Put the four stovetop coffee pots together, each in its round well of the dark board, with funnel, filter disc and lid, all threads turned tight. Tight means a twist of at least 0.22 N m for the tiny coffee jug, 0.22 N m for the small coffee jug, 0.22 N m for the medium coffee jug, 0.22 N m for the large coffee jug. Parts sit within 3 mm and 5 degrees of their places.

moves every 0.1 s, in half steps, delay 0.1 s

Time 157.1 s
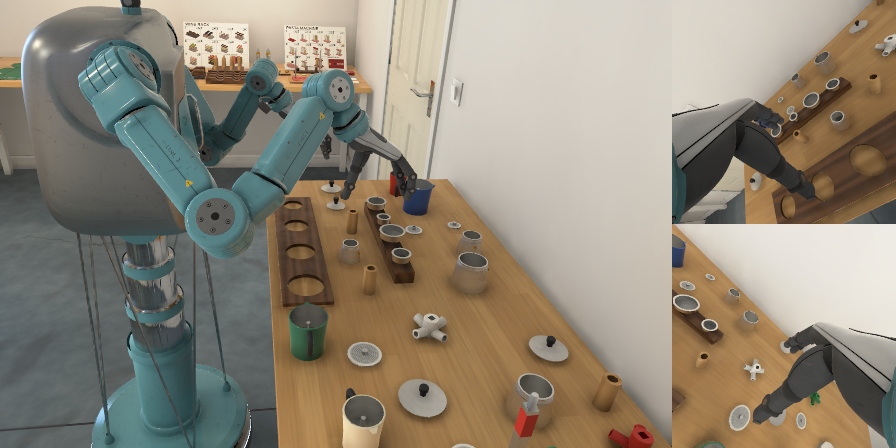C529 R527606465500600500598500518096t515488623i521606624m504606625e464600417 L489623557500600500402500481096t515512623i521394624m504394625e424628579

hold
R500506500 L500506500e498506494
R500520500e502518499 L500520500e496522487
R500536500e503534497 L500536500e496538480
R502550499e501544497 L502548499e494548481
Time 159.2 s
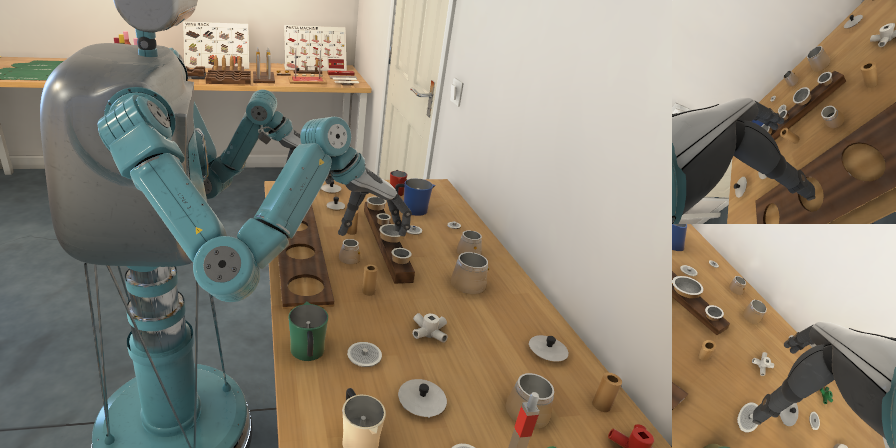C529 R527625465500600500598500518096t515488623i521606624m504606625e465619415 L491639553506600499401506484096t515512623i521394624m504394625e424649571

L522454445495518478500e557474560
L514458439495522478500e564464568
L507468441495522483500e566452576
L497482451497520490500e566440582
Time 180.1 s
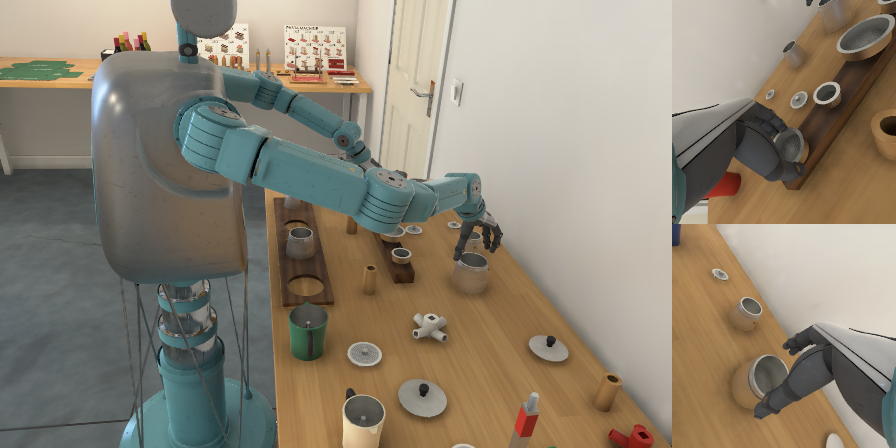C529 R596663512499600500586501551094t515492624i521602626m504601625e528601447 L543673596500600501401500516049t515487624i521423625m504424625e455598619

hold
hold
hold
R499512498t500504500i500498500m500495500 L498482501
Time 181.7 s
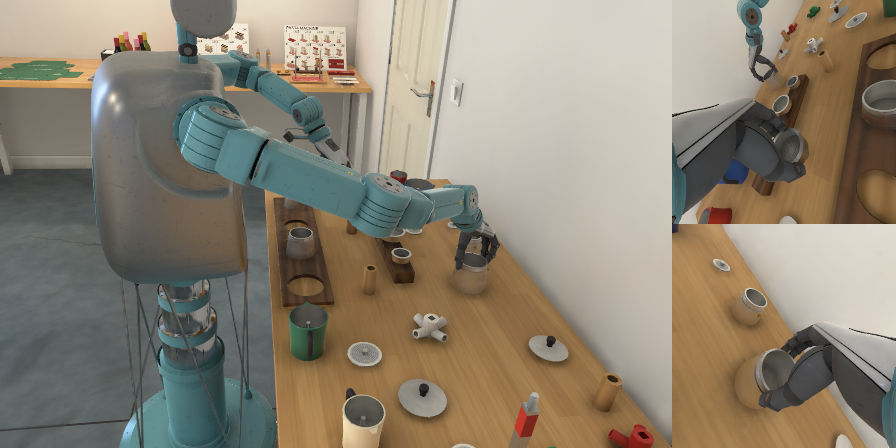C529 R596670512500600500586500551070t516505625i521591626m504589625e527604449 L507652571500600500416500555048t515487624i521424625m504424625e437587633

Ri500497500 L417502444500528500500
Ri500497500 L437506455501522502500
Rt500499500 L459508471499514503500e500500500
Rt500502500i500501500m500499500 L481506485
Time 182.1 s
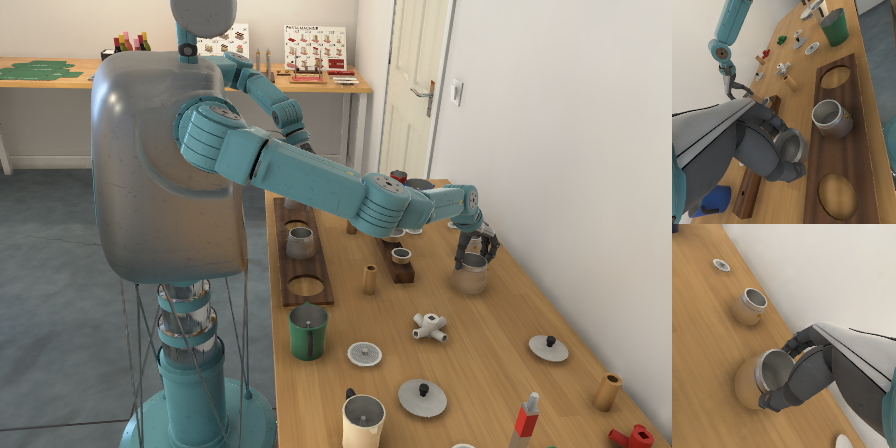C529 R597670512500600500586500551071t515503625i521588626m504589625e527604449 L491653560500600500428500569048t515487624i521424625m504424625e432589634

Rt500507500i500498500m500497500
Rt500511500i500495500m500496500
hold
R500498500t500510500i500493500m500496500
R500484500m500495500
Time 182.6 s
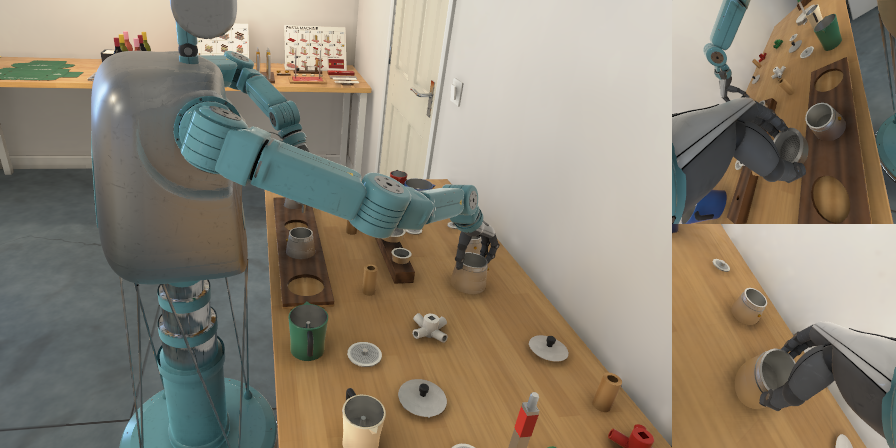C529 R597670512500600500586500551067t515506625i521587626m504588625e527604449 L490653559500600500429500570048t515487624i521424625m504424625e433588634

R496466501
R478444503502492499500m500496499e506470465
R454430506500482500500
R430436512500474500500
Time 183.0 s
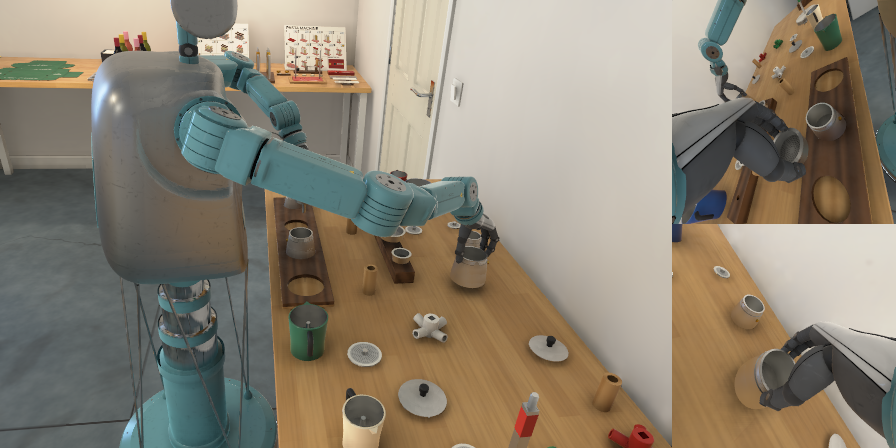C529 R593661512501600500584499554066t515506625i521587626m504587625e528599442 L490653559500600500429500570048t515487624i521424625m504424625e433588634

R412450515501470502500
R405462518501466502500
R402470516501464502500
R399476518501462502500
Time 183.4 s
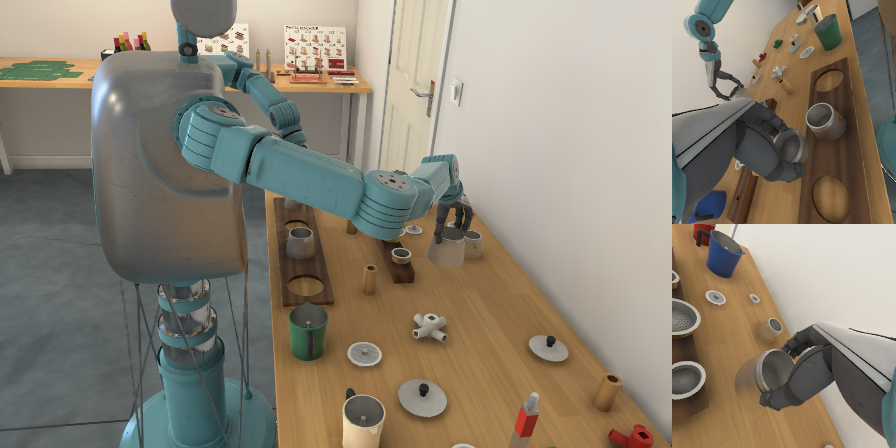C529 R575651515501600500569499572066t515506625i521587626m504587625e526596431 L490653559500600500429500570048t515487624i521424625m504424625e433588634

R399480518501462502500e493488473 Lt501490499m500505499
R400484517501464502500e496488480
R407488517500466500500
R428496512498474501500
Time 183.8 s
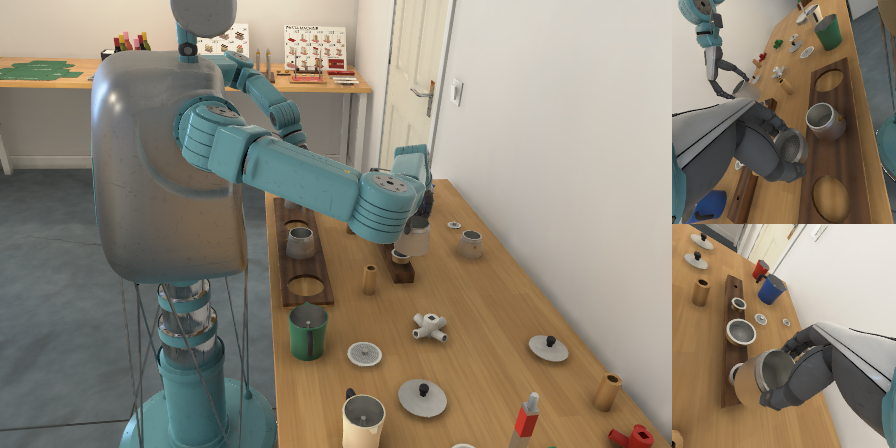C529 R553647518501600501547499588066t515506625i521587626m504587625e525594426 L490653559500600500429500570048t516487624i521424625m504424625e433588634

R454502508499484503500
R478502505501492502500
hold
hold
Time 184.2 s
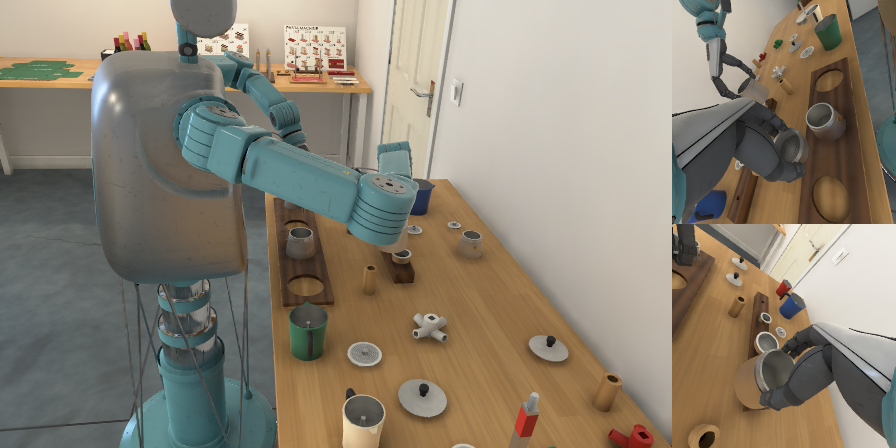C529 R545648520500600500538500593066t515506625i521587626m504587625e525595426 L490653559500600500429500570048t516487624i521424625m504424625e433588634

B499500499
B496501489
B490502473
B484503456
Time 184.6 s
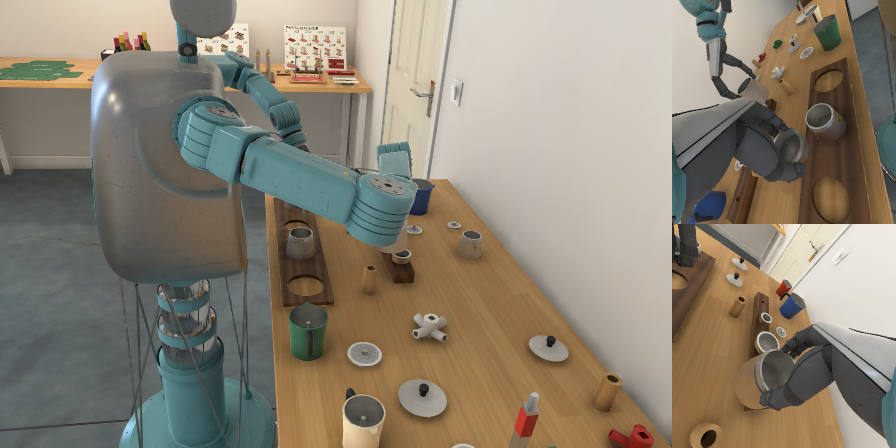C529 R544648517500600500540500592066t515506625i521587626m504587625e520595421 L490654557500600500430500572048t516487624i521424625m504424625e436588633

B480503445
B478503441
B480503445
B484503456
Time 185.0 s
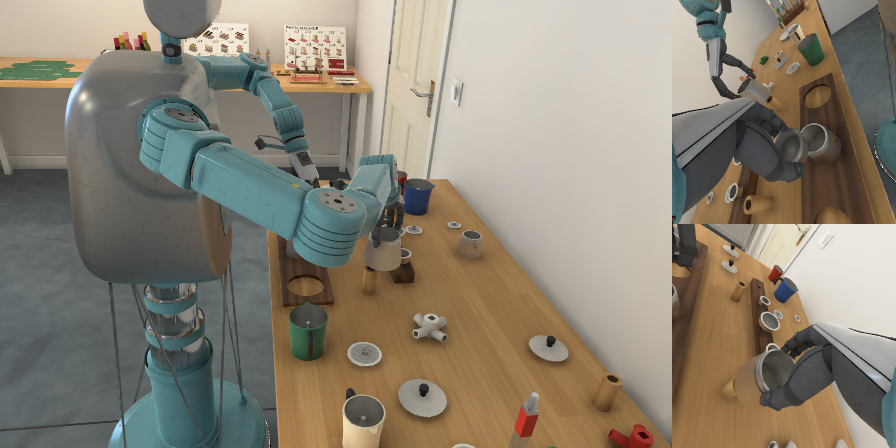C529 R536648493500600500555500584066t515506625i521587626m504587625e495595403 L489653542500600500443500582048t516487624i521424625m504424625e449588626

Rt501510500i499494500 B490502473
hold
hold
hold
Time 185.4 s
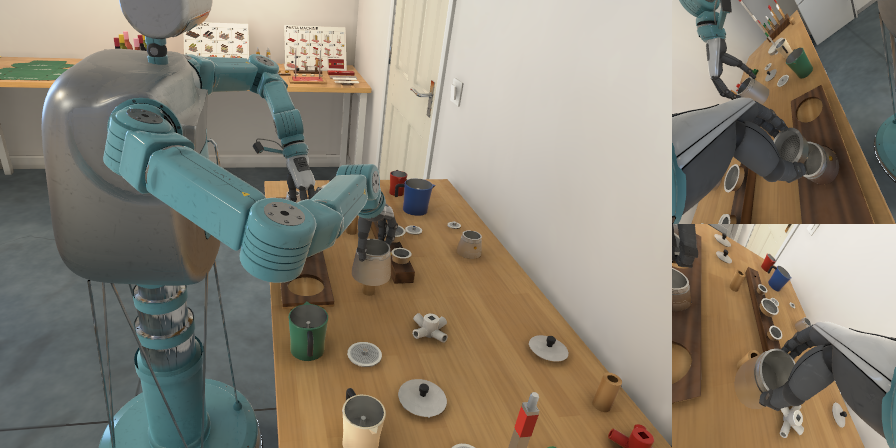C529 R531647485500600500560499580066t516506625i521587626m504587625e488595399 L488653537500600500449500586048t516487624i521424625m504424625e452588624

hold
hold
hold
hold
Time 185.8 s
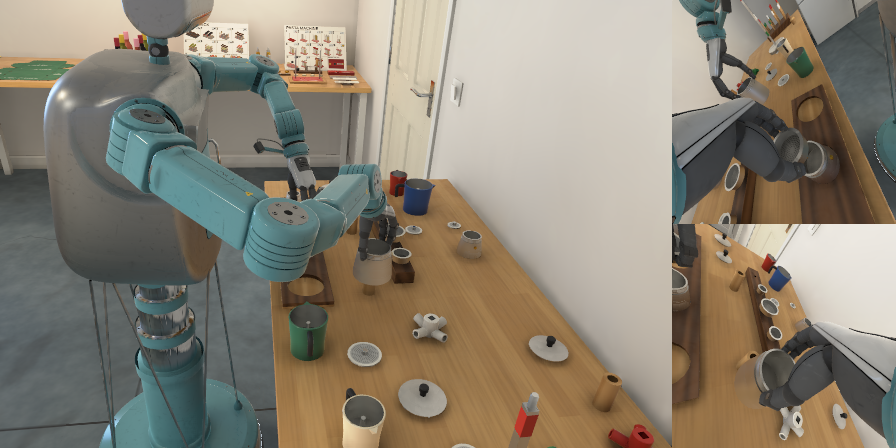C529 R532648485500600500560500580066t516506625i521587626m504587625e488595399 L488653537500600500449500586048t516487624i521424625m504424625e452588624

L500510500
L500522500
L502536499
L501548497
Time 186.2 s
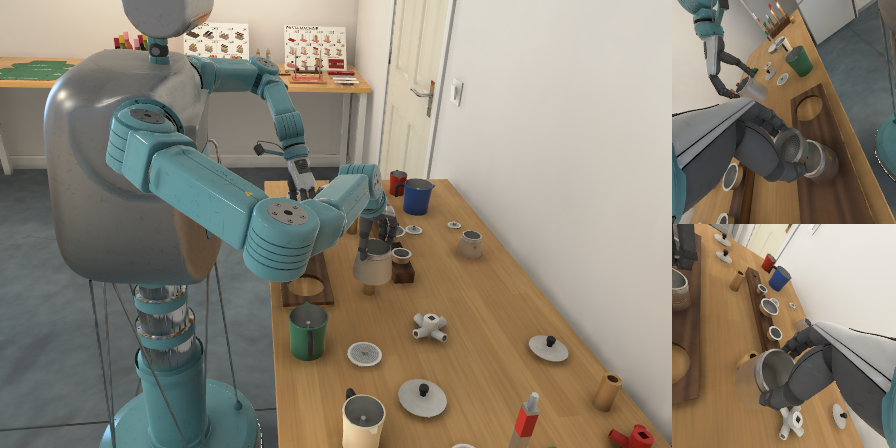C529 R532648485500600500560500580066t516506625i521587626m504587625e488595399 L488656537500600500449500586048t516487624i521424625m504424625e453590624

L499542498
L500528500
L500512500
L500504500
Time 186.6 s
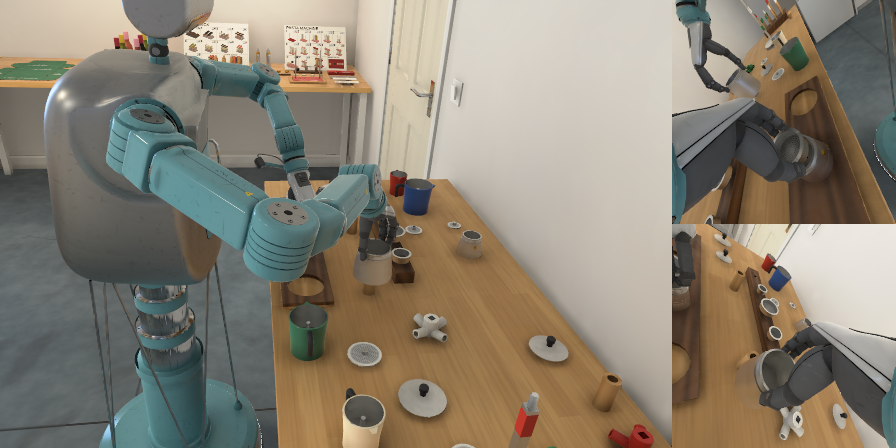C529 R532648485500600500560500580066t516506625i521587626m504587625e488595399 L489664537500600500449500586048t516487624i521424625m504424625e453595623

hold
hold
L502498499512500505500
L501500497522500510500
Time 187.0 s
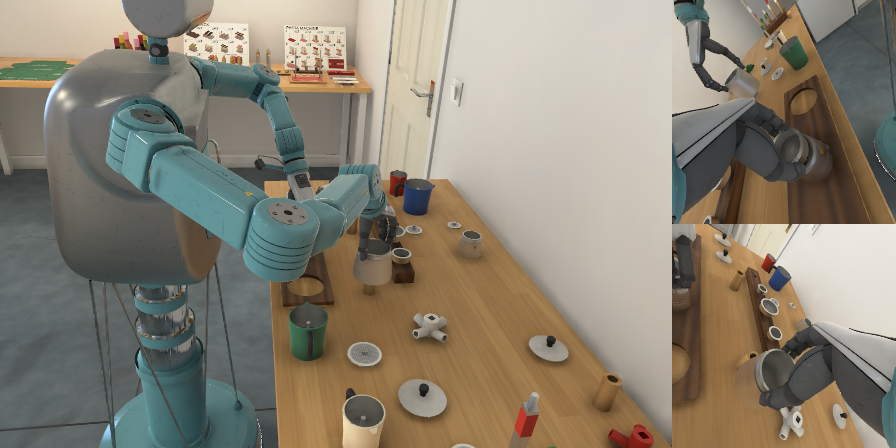C529 R532648485500600500560500580066t516506625i521587626m504587625e488595399 L489665537499600501449499586048t516487624i521424625m504424625e453595623

L503502495522500510500
L503506495515500508500
L503504497508500506500
L503502497
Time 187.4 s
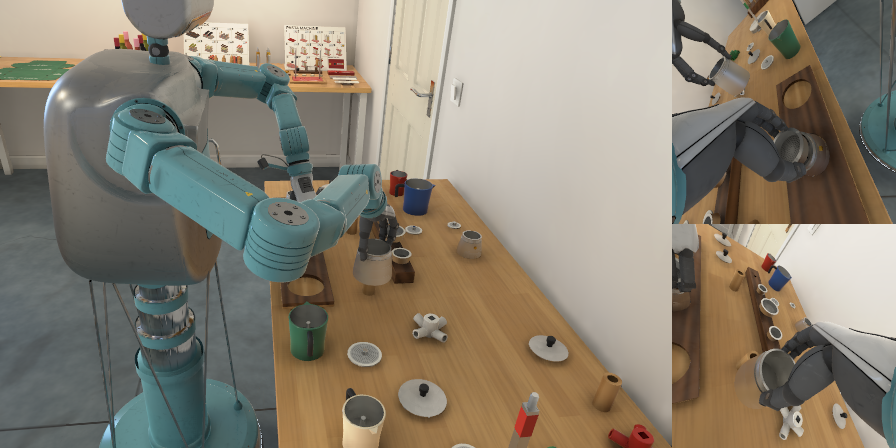C529 R532648485500600500560500580066t516506625i521587626m504587625e488595399 L489665536492599514450484585048t516487624i521424625m504424625e460593617

Rt499510500m501497500 L503500495
L500502494499500498500
L499504498492500494500
L499504503484500490500
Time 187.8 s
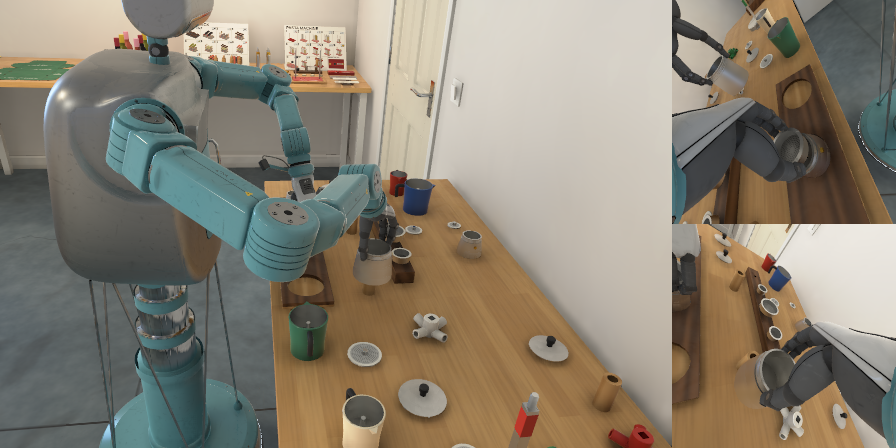C529 R532648485500600500560500580066t515506625i521587626m504587625e488595399 L490666535494599513449486585048t516488624i521424625m504425625e461594617

L498506507482500489500t499489499
L495506506482500489500
L495504506484500490500
L495502506487500493500
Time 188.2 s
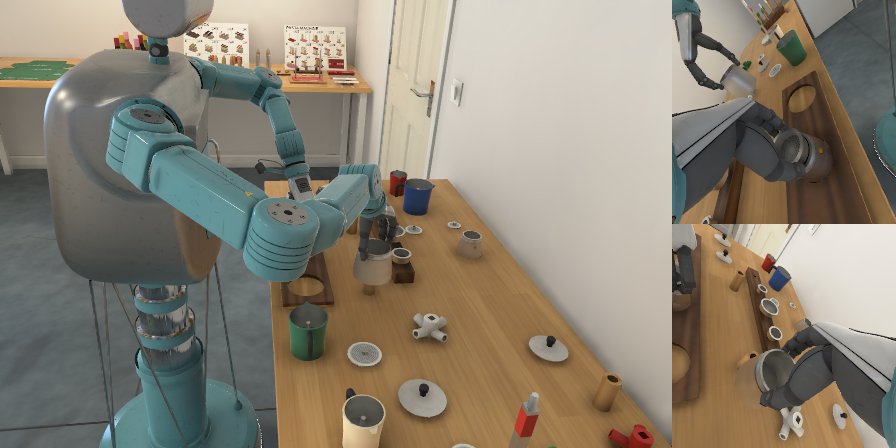C529 R532648485500600500560500580066t515506625i521587626m504587625e488595399 L489667536501600501449499586048t515487624i521424625m504424625e455596621

L497502503
hold
hold
R483502505500494500500t501510500m500496500 L501504502t501495500i500503500m500503500
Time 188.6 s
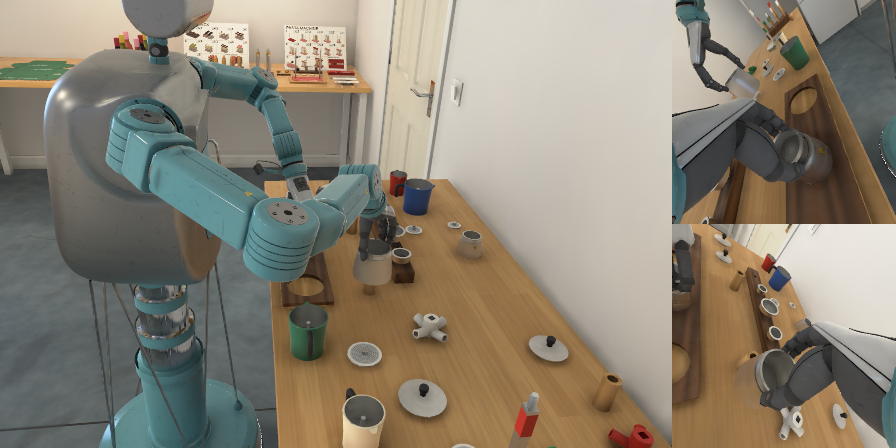C529 R532648485500600500560500580066t515506625i521587626m504587625e488595399 L489667536503600497449504586048t515487624i521424625m504424626e451597623

R461508515500486500500 Lt501500500i500501500m500500501
R433514526500476500500 L500504500t500501500i500499500m500499500
R412520532500466500500 L500506500t500501500i500498500m500498500
R400524536500462500500 L498504501t499502500i500498500m500497500
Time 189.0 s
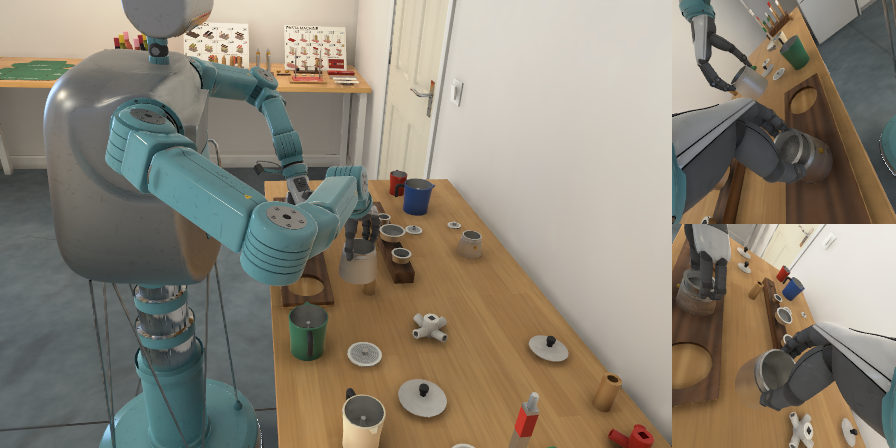C529 R518651490500600500546499589066t515506625i521587626m504587626e487597399 L489667537503600497449504586052t515490624i522422625m504423626e451597623

R396528537500462500500 L498498501t500502500i500497500m500497500
R402536535501464502500e503522516 L500482500t500508500i500489500m500488499
R414546532501468502500e504524520 L509466501t500513500i500484500m500482499
R443546520500480500500 L544462507500496500500t500516500i500483500m500482499e520464496
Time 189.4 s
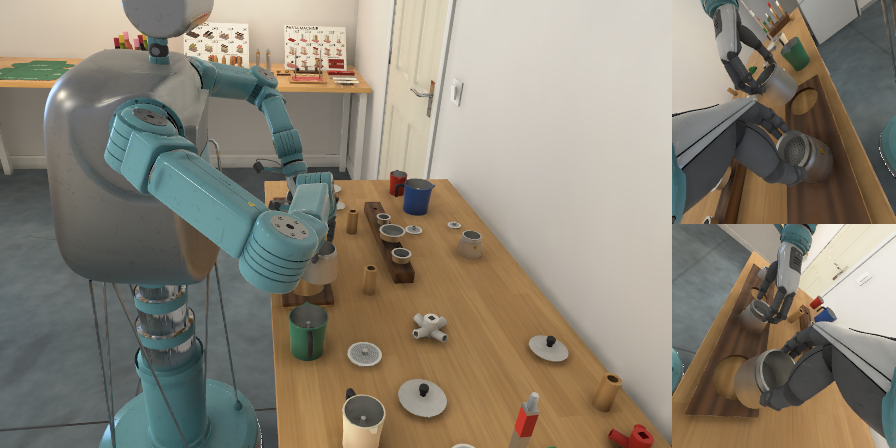C529 R499657496500600500523500597066t515506625i521587626m504587626e487601401 L489665537503600497449504586065t515495624i522415626m504415626e451597623

R473540508500490500500 L579468511501490502500i499487500m500488500
R492522502 L599482515503488501500t500504500
L606496517503488501500
R500500500 L608506516501486502500i500501500
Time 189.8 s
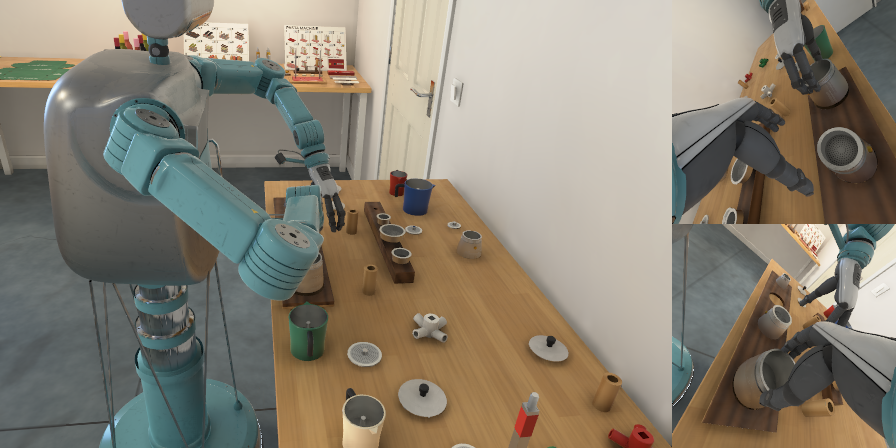C529 R494664498500600500516500599066t515506625i521587626m504587626e487605403 L506660539502600499443502582094t515508624i521398626m504400625e457590621

L608510516500486500500
L606512517502486499500
L606512517502486499500e543506451
L607514519502488499500e540510447
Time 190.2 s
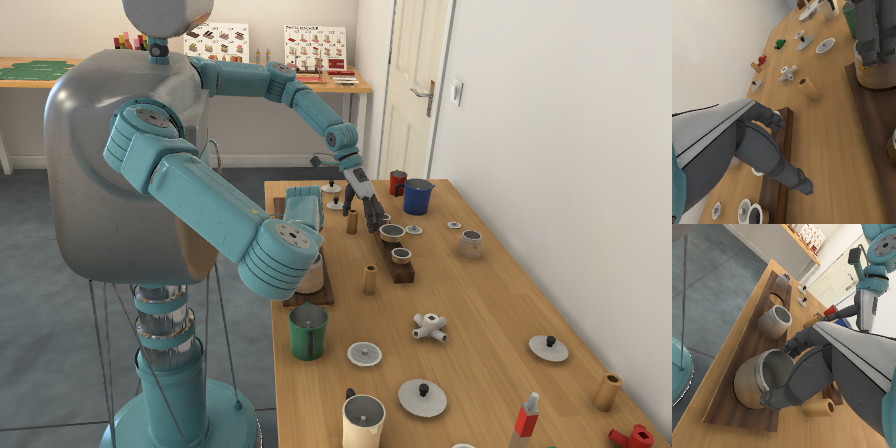C529 R494664498500600500516500599066t515506625i521587626m504587626e487605403 L532662544500600499434501575093t515507624i521399626m504399625e468591610

L602514518502488499500e538518442
L578512513500490500500e529518451
L549508508500494500500
L525504505
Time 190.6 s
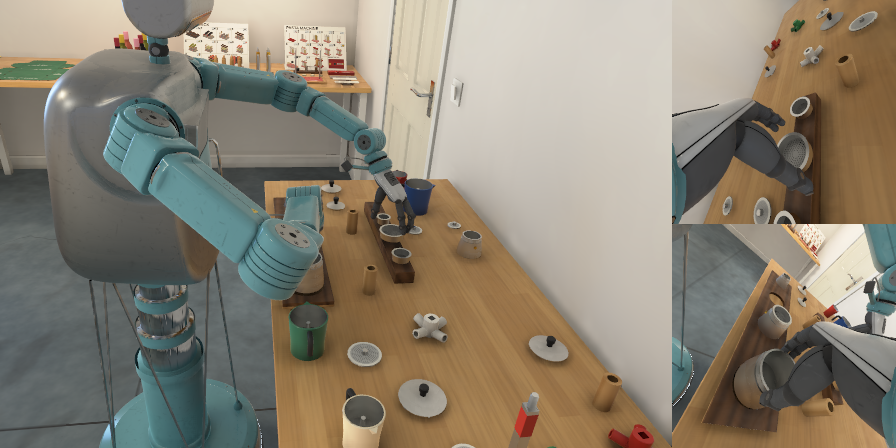C529 R494664498500600500516500599066t515506625i521587626m504587626e486605403 L549664546499600499429500571093t515507624i521399626m504399625e475594599

R500498500 L507502502502498499500
hold
hold
hold
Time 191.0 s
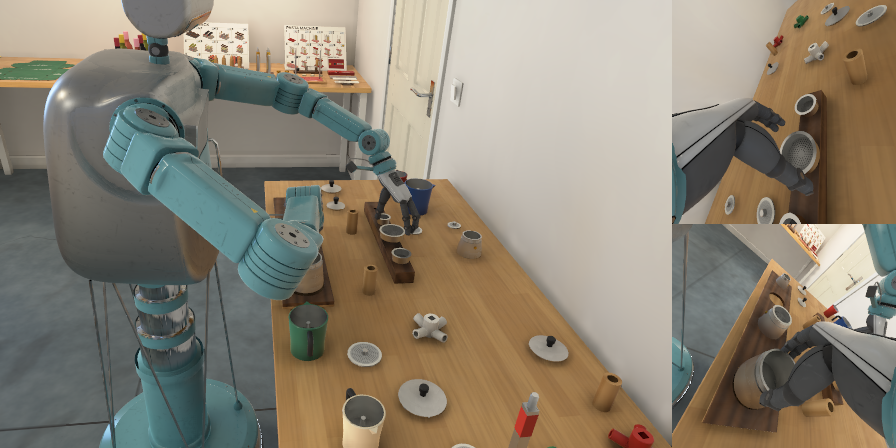C529 R494664498500600500516500599066t515506625i521587626m504587626e486605403 L550664547500600500428500570093t515507624i521399626m504399625e475594598

R501502502
R501508502
R499510503
R498510501
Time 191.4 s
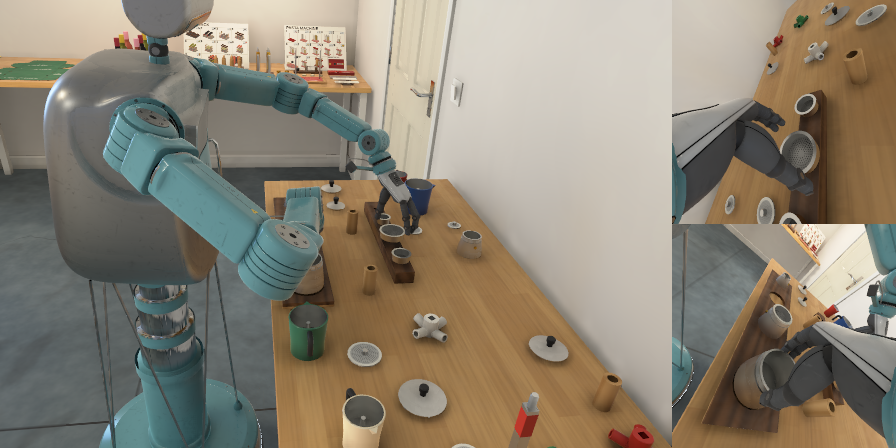C529 R494666499500600500516500599066t515506625i521587626m504587626e486606403 L550664547500600500429500570093t515507624i521399626m504399625e475594598

R500508500
R500508500
R500510500
R500510500
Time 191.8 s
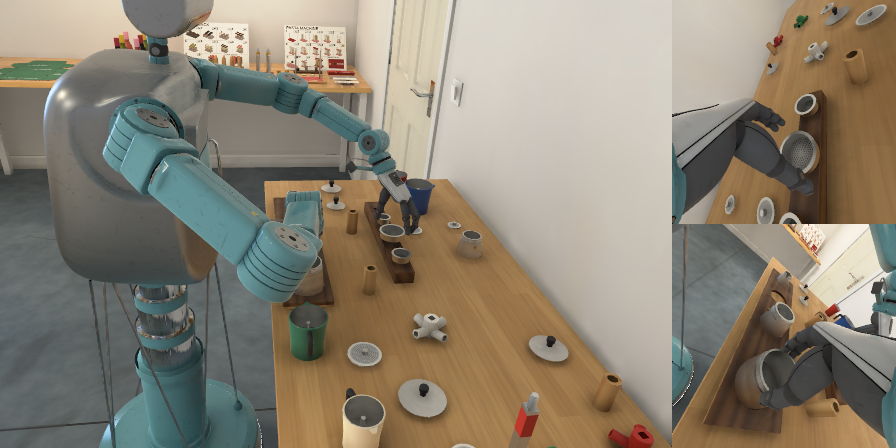C529 R494668499500600500516500599066t515506625i521587626m504587626e486607404 L550664547500600500429500570093t515507624i521399626m504399625e475594598

hold
hold
R500502500t501508500i499495500m500497500 L501512502t500498500i500502500m500502500
R500504500t500503500i500498500m500499500 L501522502t500496500i500505500m500505500
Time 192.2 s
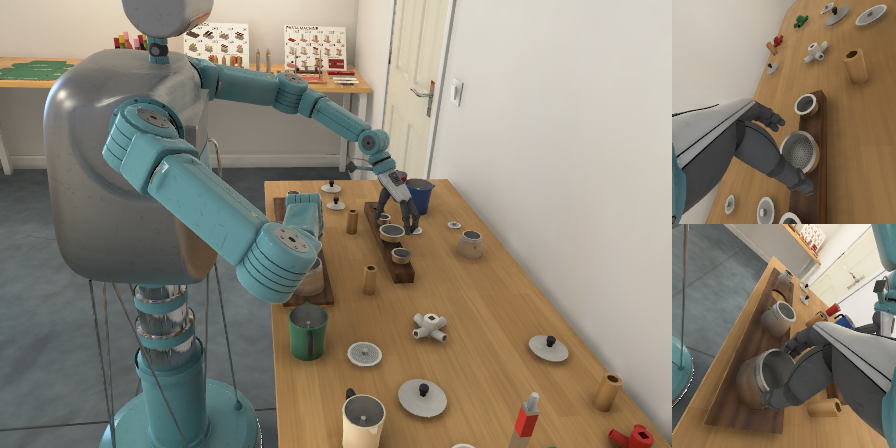C529 R494669499500600500516500599066t515506625i521587626m504587626e486607404 L550665547500600500428500570093t515507624i521399626m504399625e475594598

R500502500t500499500i500501500m500501500 L500526500t500496500
R500496500t500499500i500501500m500502500 L503524501t500496500i500504500m500505500
R500484500t500498500i500502500m500502500 L503520501t500496500i500504500m500505500
R503468495500502500500t500498500i500503500m500503500 L500512500t500496500i500504500m500505500
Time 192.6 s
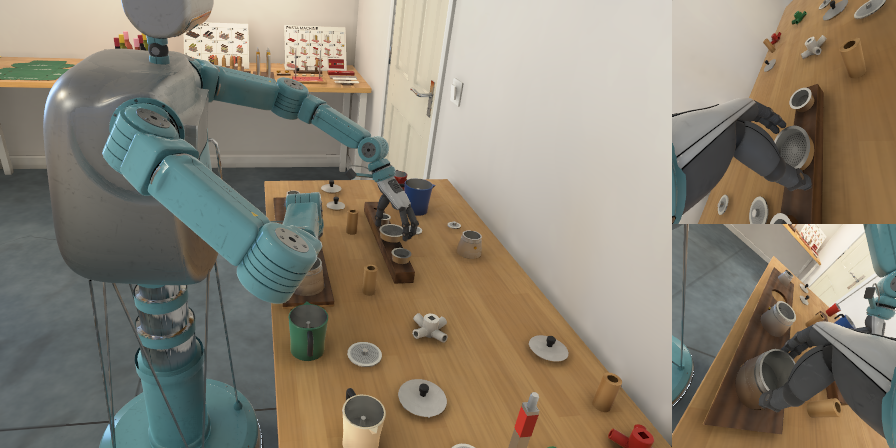C529 R494667499500600500516500599070t515504625i521589626m504589626e486607404 L551671547500600500428500570080t515501625i521406626m504406625e475598597

R512452479500508500500t500494500i500506500m500507500 L499506498t500496500i500504500m500505500
R523446459500516500500t500494500i500506500m500507500 Lt500497500i500504500m500505500
R536458436500526500500 L500500500t500497500i500504500m500505500
R546478420501532502500i500502500 Lt500497500i500504500m500505500
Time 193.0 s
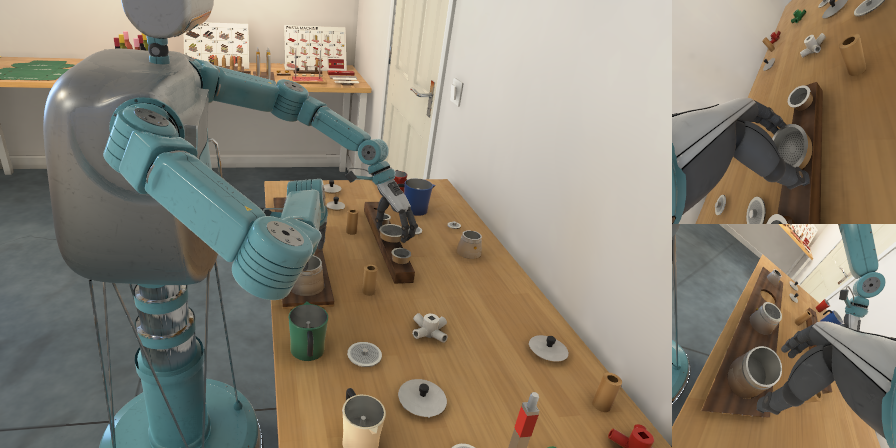C529 R497658493500600500525499597082t515498625i521595626m504595626e485602399 L550671547500600500429500570071t515497625i521411626m504412625e475599596

R551492415501534502500 Lt500497500i500504500m500505500
R550498413498536501500 Lt500497500i500504500m500505500
R550502413498536501500 Lt500497500i500504500m500505500
R551506415500536500500 Lt500501500i500504500m500505500
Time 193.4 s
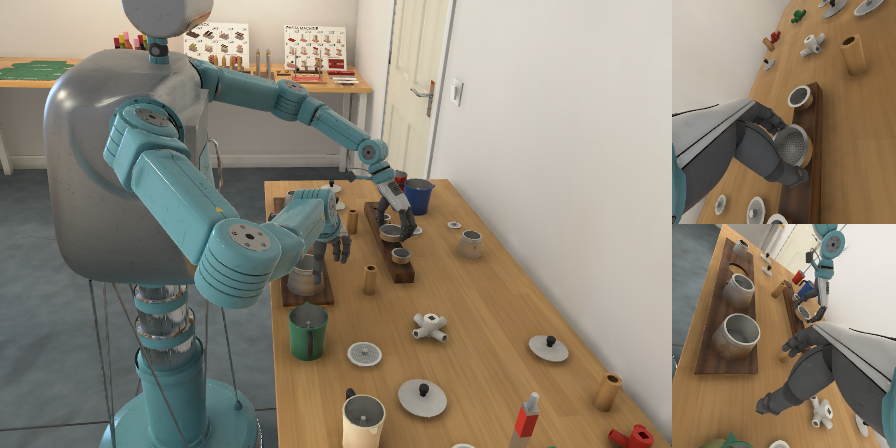C529 R508656474500600500549500587084t515497625i521596626m504596626e475597386 L550671547500600500429500570063t515494625i521415626m504417625e475599596

R552512414500534500500 Lt500499500i501500500m500501500
R551520415499534498500 Lt500494500i500502500
R547534418497534499500e476490483 Lt501489500i500504500m500501499
R542548426498530501500 Lt501489500i500505500m500503499
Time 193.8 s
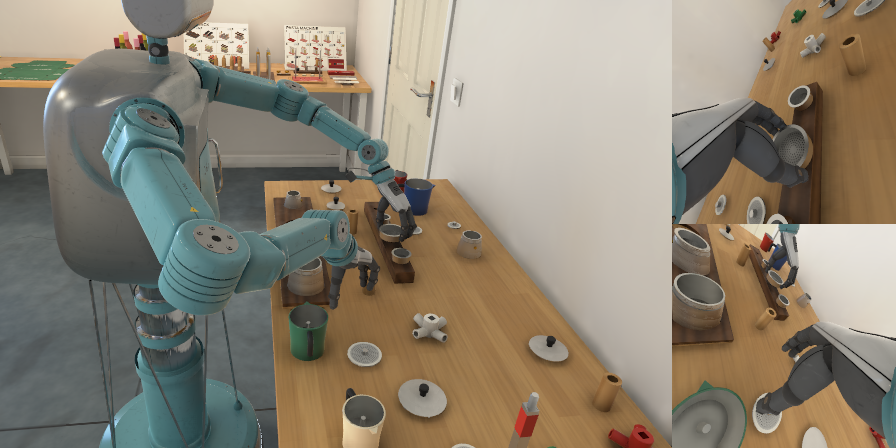C529 R519660455500600500570500571084t515497625i521596626m504596626e466594379 L550671547500600500429500570061t515494625i521416626m504418626e475599596

R534564443500524500500 Lt500489499i500507499m500505499
R524574457500518500500 Li500508499m501506499
R514562477 Lt500491500
R506542492
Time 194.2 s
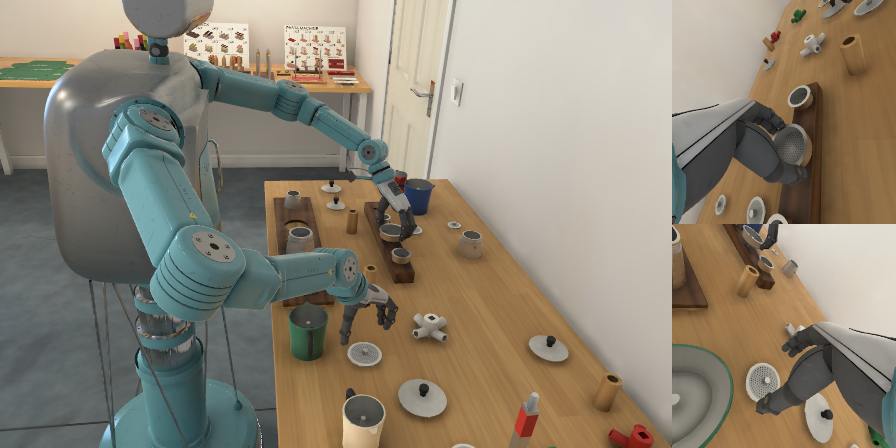C529 R526674444499600500581501559084t515497625i521596626m504596626e464596378 L551671547500600500429500570059t515492624i521417625m504419625e475599597

R499522498
R498506501499502498500
hold
R500500500
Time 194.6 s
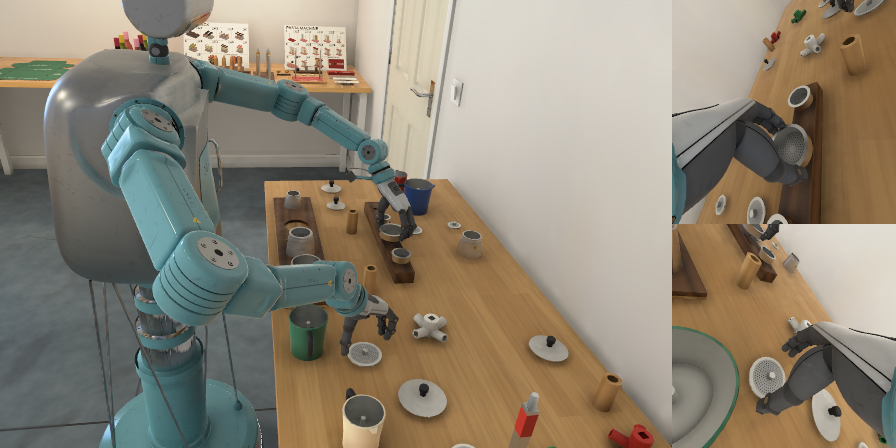C529 R526678443500600500582500558084t515497625i521596626m504596626e464598379 L550671547500600500429500570059t515493624i521418625m504419625e475599597

Rt500502500i500499500m500498500 L500498500
Rt500504500i500496500m500496500 L500482500
R500502500t500504500m500496500 L497462499
R500502500t500504500i500497500m500495500 L491436492500502500500
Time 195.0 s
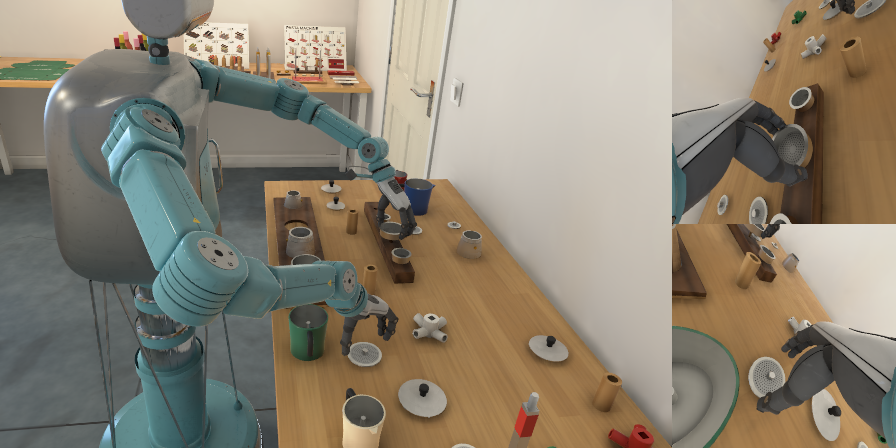C529 R527678443500600500582500558079t515500625i521593626m504594626e464598379 L550669547500600500429500570059t515493624i521418625m504419625e475598597

R500504500t500504500i500497500m500495500 L477420482500504500500t501489500i499506500e496448527
Rt500504500i500497500m500495500 L454430462500508500500e494448527
R500502500t500504500i500497500m500495500 L434452443500512500500e494460521
R500504500t500504500i500497500m500495500 L422468434501514502500e497470511
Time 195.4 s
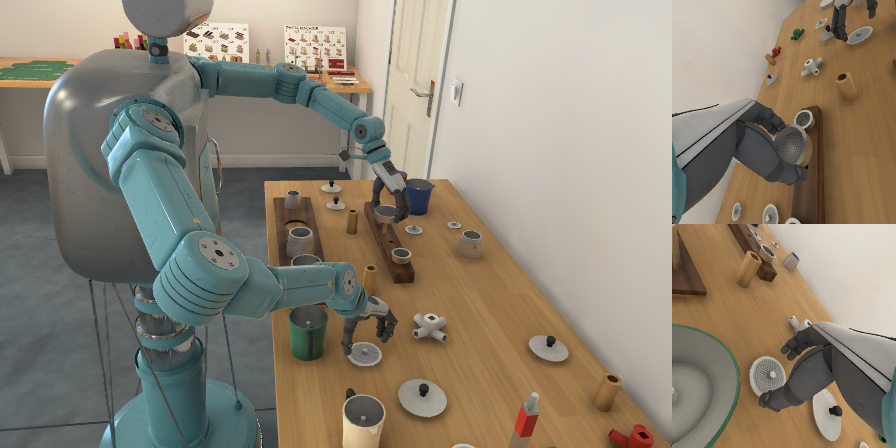C529 R526678443500600500582500558068t516505625i521589626m504587626e465599379 L541653539501600500433500574059t515492625i521418625m504420625e474587603

Rt500504500i500497500m500495500 L422474432499514503500e498476507
R500502500t500504500i500496500m500495500 L419480431499514503500
R500502500t500504500m500495500 L417484432500514500500
R502504499t500504500i500496500m500495500 L419484429500514500500
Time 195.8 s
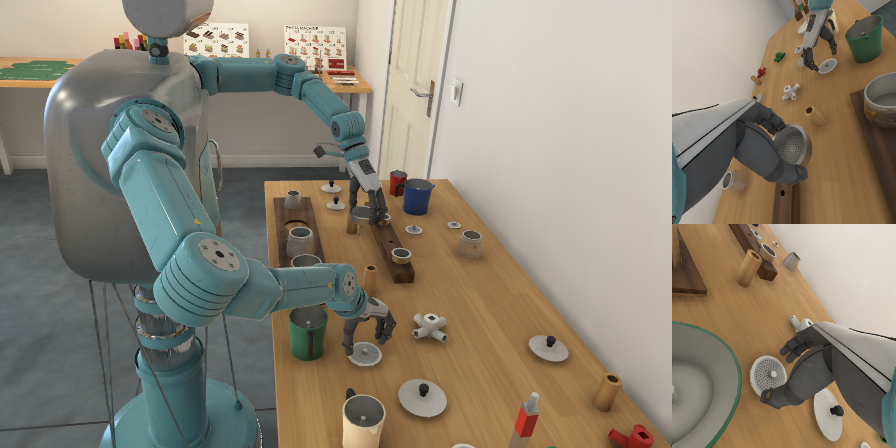C529 R527679443500600500582500558060t516509625i521586626m504582626e465599379 L526649526500600500440500580059t515492625i521418625m504420625e474583604

R500504500t500504500i500496500m500494500 L419486429498516501500
R500504500t500504500i500496500m500494500 L419490429499516503500e515498474
R500506500t500504500i500496500m500494500 L417496430501514502500e519498467
R500508500t500504500i500495500m500494500 L417502430500514500500e521508460
